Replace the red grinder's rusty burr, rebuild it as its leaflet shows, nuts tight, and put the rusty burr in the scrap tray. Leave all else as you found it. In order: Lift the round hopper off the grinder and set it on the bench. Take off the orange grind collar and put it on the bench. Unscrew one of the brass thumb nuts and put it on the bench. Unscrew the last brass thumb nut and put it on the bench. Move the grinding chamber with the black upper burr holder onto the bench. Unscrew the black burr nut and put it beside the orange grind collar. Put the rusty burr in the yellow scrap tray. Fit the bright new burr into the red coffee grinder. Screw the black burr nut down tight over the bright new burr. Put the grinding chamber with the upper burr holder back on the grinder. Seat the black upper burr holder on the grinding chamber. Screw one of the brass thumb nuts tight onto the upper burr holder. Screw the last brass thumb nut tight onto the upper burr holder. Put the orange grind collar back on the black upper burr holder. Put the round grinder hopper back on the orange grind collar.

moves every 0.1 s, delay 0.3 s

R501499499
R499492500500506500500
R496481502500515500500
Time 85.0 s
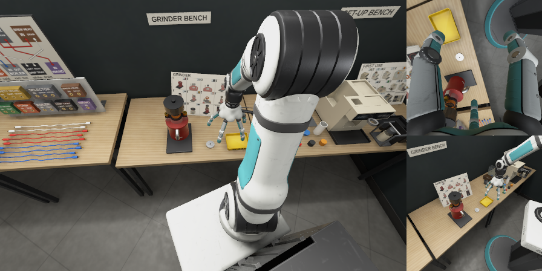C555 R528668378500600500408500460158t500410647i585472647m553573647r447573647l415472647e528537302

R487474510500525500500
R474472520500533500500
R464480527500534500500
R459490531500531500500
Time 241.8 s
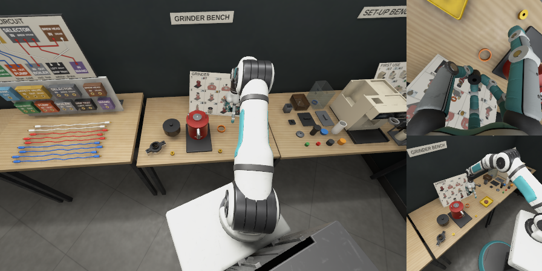C555 R542705441500600500405500532020t500483646i592470644m511515646r490515646l411471645e536587358

R447482488500478500500
R446487488500479500500
R445491488499480500500
R445497488499480500500
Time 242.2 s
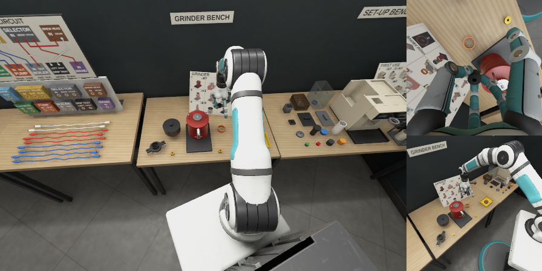C555 R521693437500600500400500495020t500483646i590471645m511514646r490515646l411471645e526576352

R449504489500480501500
R467519492500484501500
R486531496500489501500
R497528499
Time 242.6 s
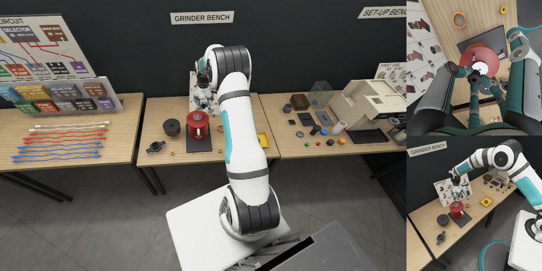C555 R497691433501600500406501465020t500483646i590471645m511514646r490515646l411471645e515572349

R501517499
R502507499
R501501498500500500500
R501499499
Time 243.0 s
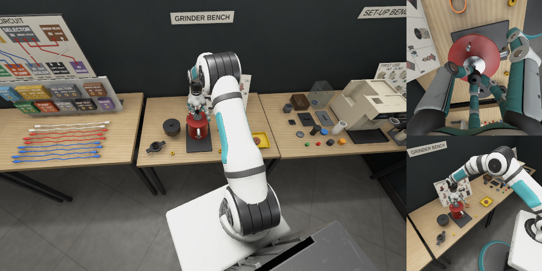C555 R490702431500600499412500452020t500483646i590471645m511514646r490515646l411471645e510578351

hold
hold
hold
hold
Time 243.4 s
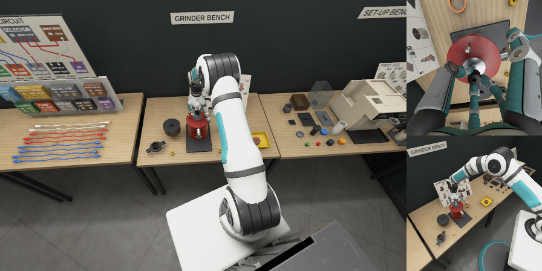C555 R490703431500600499412500452020t500483646i590471645m511514646r490515646l411471645e510579352

hold
hold
R502499499
hold
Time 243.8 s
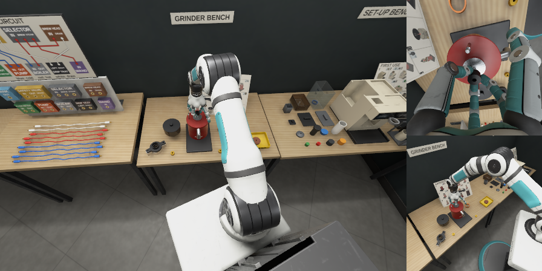C555 R490703431500600499412500452020t500483646i590471645m511514646r490515646l411471645e510579352

hold
hold
R500501499500498500500
R500503499501494500500
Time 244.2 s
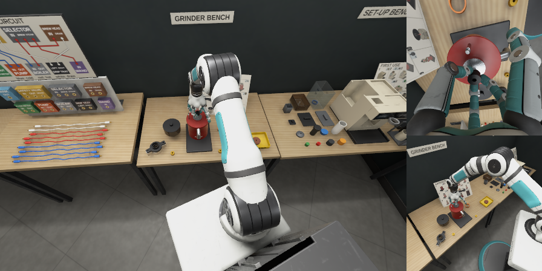C555 R491703431500600499412500452020t500483646i590471645m511514646r490515646l411471645e510579352

R500504499501488500500
R501503499500481500500
R501503500500473500500
R501503500500467500500
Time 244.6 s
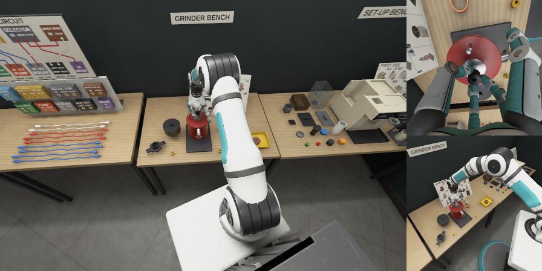C555 R490704431500600500415500447020t500483646i590471645m511514646r490515646l411471645e510579352

R501502499500464500500
R501502499500464500500
R500502499500465500500
R500502499500468500500
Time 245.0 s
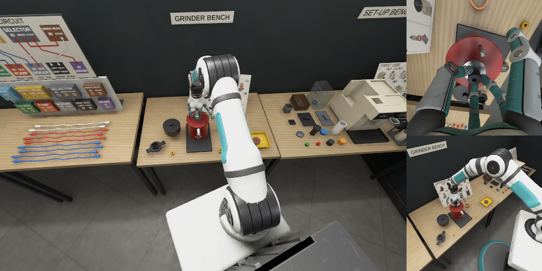C555 R490706431500600500445500416020t500483646i590471645m511514646r490515646l411471645e510581353

R501502499500476501500
R501500499500489501500
R501500499
hold
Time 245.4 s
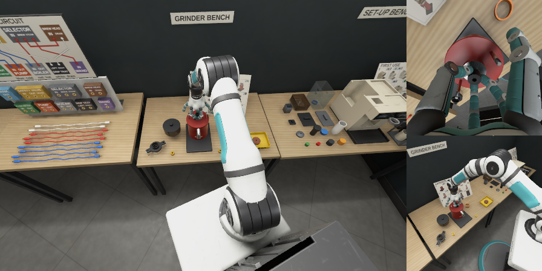C555 R490707431500600500492500400020t500483646i590471645m510515646r489514646l411471645e509581353

hold
R501500499500506500500t500509496r508493495
R500500499500515500500
R500500499500530500500
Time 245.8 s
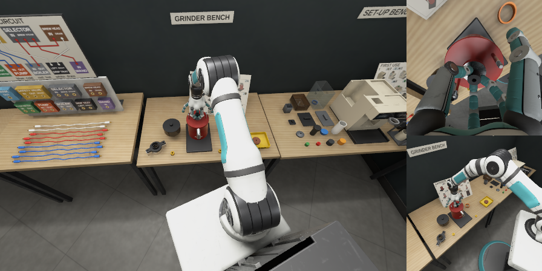C555 R490707432500600500497500400020t500483646i590471645m509515646r488514646l411471645e510581354

R501500499500544500500
R501500499500551500500
R501500499500552500500
R501500499500552500500
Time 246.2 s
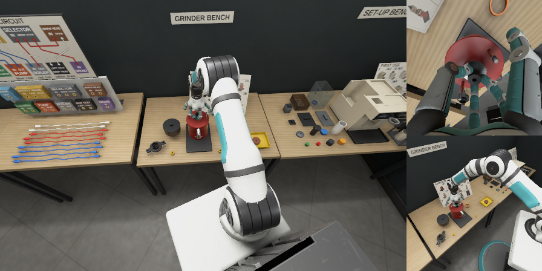C555 R490707432500600500466500406020t500482646i590471645m511514646r490515646l411471645e509581354

R501500499500552500500
R501500499500551500500
R501500499500551500500
R501500499500552500500
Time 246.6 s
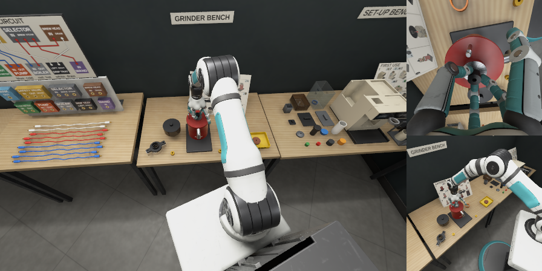C555 R490707432500600500409500458020t500483646i590471645m511514646r490515646l411471645e510581353

R501500499500552500500
R501500499500551500500
R501500499500551500500
R500500499500552501500
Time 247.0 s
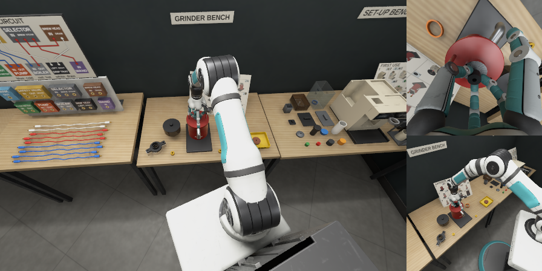C555 R490707432500600500406500533020t500483646i590471645m511514646r490515646l411471645e509581353

R500500499500552501500
R501499499500551500500t500509495m493494496r505492495
R501499499500551500500
R500500499500551500500
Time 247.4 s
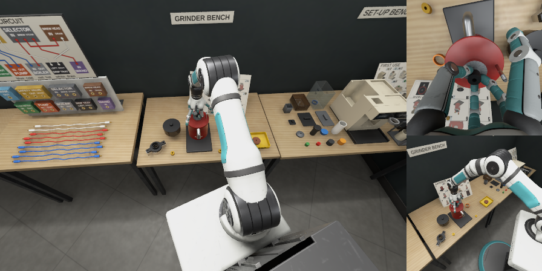C555 R490707432500600500456500590020t500483646i590471645m511514646r490515646l411471645e509581353

R500499499500552500500
R501499499500552500500
R501499499500551500500
R501499499501551500500
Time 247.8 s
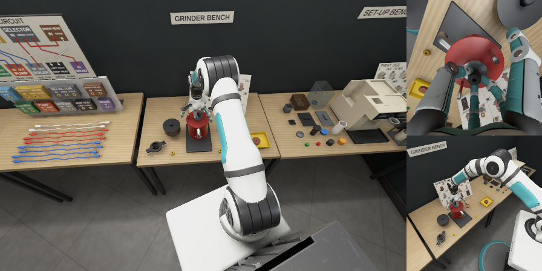C555 R490707431500600500531500595020t500483646i590471645m511515646r490515646l411471645e509581353

R501499499501551500500
R501499499500551500500
R501499500500551500500
R501499499500551500500
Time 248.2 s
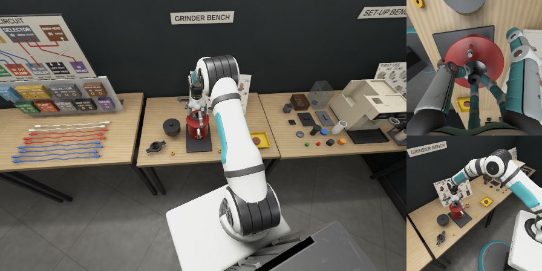C555 R490707431500600500589500546020t500483646i590471645m511515646r490515646l411471645e509581353

R501499499501536500500
R501499499501515500500
R501499499500503500500
hold
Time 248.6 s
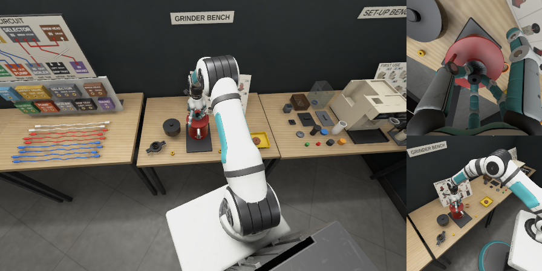C555 R490707431500600500596500473020t500483646i590471645m511514646r490515646l411471645e509581353

Rt500508496m494495496r505493496
R501498499500501500500t500504498m497498498r502497498
R501497499500503500500t500499500m501500500r500501500
R501497499500499500500
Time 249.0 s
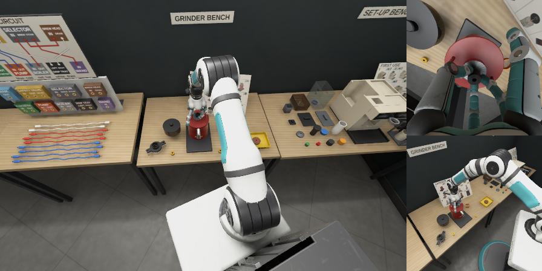C555 R490707431500600500594500467020t500482646i590471645m511514646r490515646l411471645e509581353

R501497500500491500500m500501500r499500500
R501497500500476500500t500500499m500501500r499501500
R501497499500460501500t500498500i501500499m501502500r499502500l498499499
R500497499500452501500t500495500i505498497m503504500r498504500l494498497
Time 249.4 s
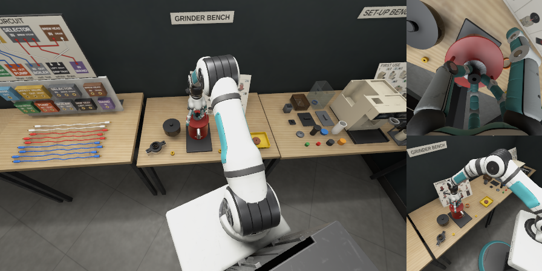C555 R490707431500600500595500468023t500480646i590471645m512515646r489516646l411471645e509581353

R501498499500449500500t500494500i512496493l486495492
R501499499500448500500t500496500i517494490m502503500r498503500l484495490
R500499499500449500500t500499500i514495490l486495490
R501499499500449500500i510497492l490497492
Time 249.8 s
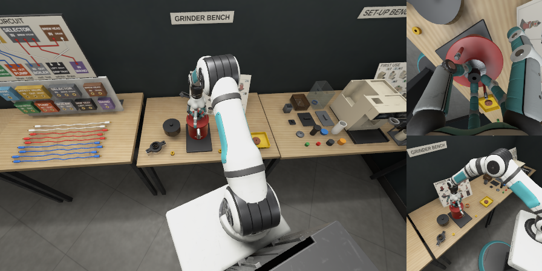C555 R490706431500600500596500528029t500477646i593470643m514518646r487518646l407470643e510581353

R501500500500449500500i505499496
R501500500500449500500i505499495l496499497
R501499499500449500500
R501498499500449500500l498499499
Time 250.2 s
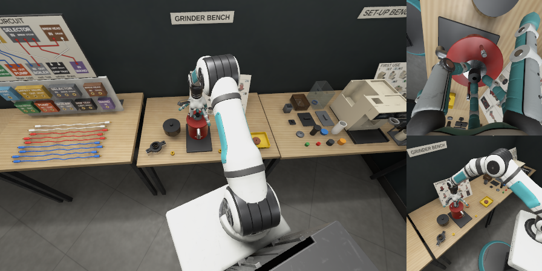C555 R490706431500600500549500587034t500475646i607465634m515520646r486520646l391465632e510580353

R501499499500449500500t500501500m499499500r500499500
R501499499500448500500t500503499m498498499r501498499l501500501
R501499499500448500500t500500501m499500500r500500501l501500500
R500499499500449500500t500501500m499499500r501499500
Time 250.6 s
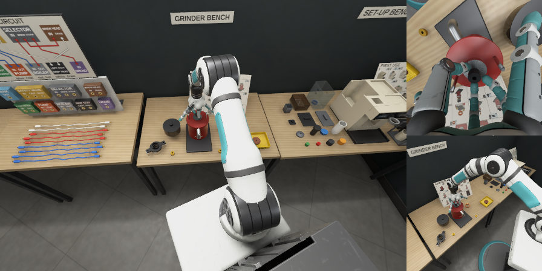C555 R490706431500600500474500597034t500475646i608465633m515520646r486520646l387463629e510581353

R500499499500449500500t500505498i503499498m497496498r503496498l501500501
R500499499500449500500t500501500i505498496m501500501r500499500l498500498
R501499499500449500500t500499501i504499496r499501501l496499496
R501499499500449500500i502499497
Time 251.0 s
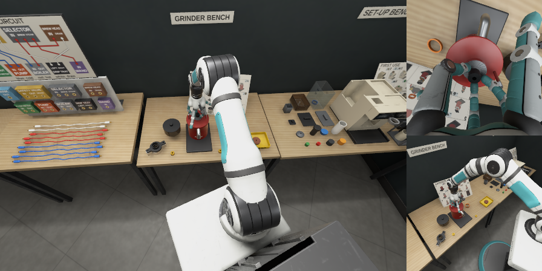C555 R490706431500600500414500551031t500476646i608465633m513518646r486519646l391464632e510580353

R501499500500449500500i502499498
R501499500500449500500t500499500i502499498
R501499499500449500500i504499496
R501499499500449500500i502499498
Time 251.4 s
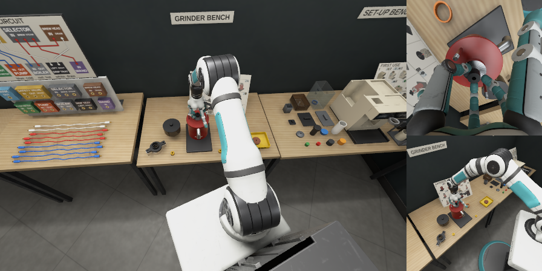C555 R490706431500600500403500476031t500477647i610465632m514519647r486519647l391465633e510581353

R500499499500449500500i503499497
R500499499500448500500
R501499499500457500500t500503500i501500499m498497500r502497500
R501499499500475500500t500505500m497496500r503496500
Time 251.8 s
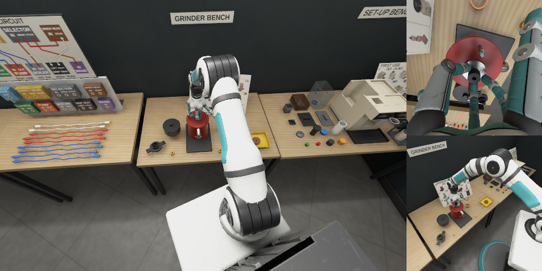C555 R490706431500600500447500415031t500476647i611464631m514519647r486519647l391465633e510581353

R501499499500490500500t500505500m496495500r503496500
R501499499500500501500t500505500m496495500r504496500
R501499499501505501500t500502499m499498499r501498499
R501499499501508500500t500506497i500500499m497496497r503496497l498499498
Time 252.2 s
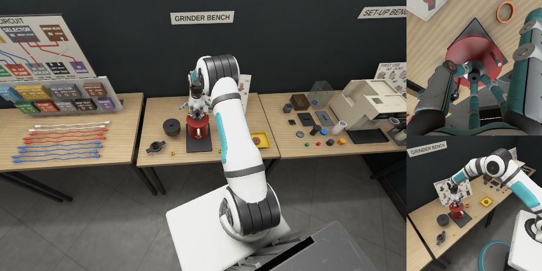C555 R490706431501600500496500400025t500479647i611464631m512516647r488516647l391465633e509581353

R500500499500518500500t500510494i497501502m495493494r505492494l501500501
R500499500500535500500t500511494i494502505m494493495l504502504
R501499500500547500500i495502504m493493495r505491495l506502505
R501498499500550500500i497501503r504491496l506502505
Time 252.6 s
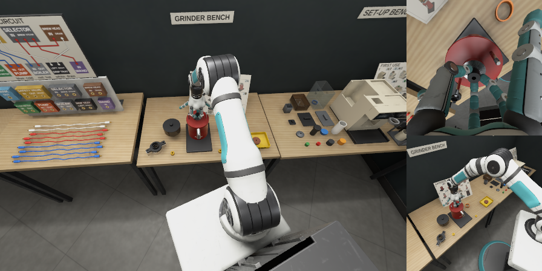C555 R490706431500600500487500401022t500481647i609465633m511514647r489515647l391465633e510580353

R501498499500551500500i498500501
R501499499500552500500l503501502
R501499499500552500500i498501501
R501499499500551500500i496502503
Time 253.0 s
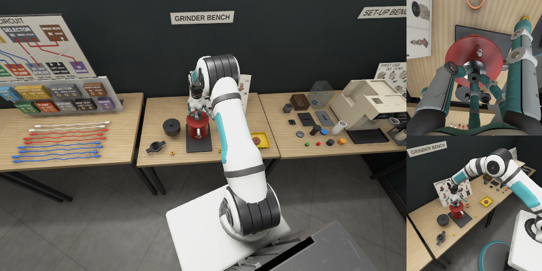C555 R490706431500600500427500431020t500482646i601467639m511514646r490515646l397467638e510581353

R501499499500551500500i495502503l503501502
R501499499500551500500
R501499499500552500500
R501499499500552500500i498500501r504490495l502501501
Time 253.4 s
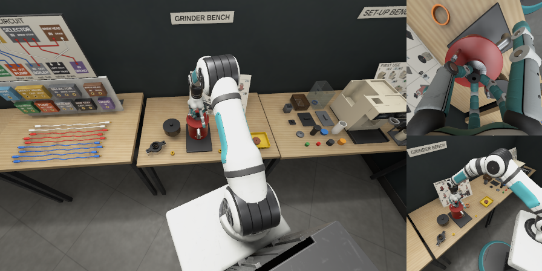C555 R490706431500600500400500502020t500482646i598468641m511514646r490515646l400467640e510581353

R501499499500551500500i497501501
R501499499500551500500
R501499499500551500500i498501501l503501501
R501499499500552500500i497501501l503501502
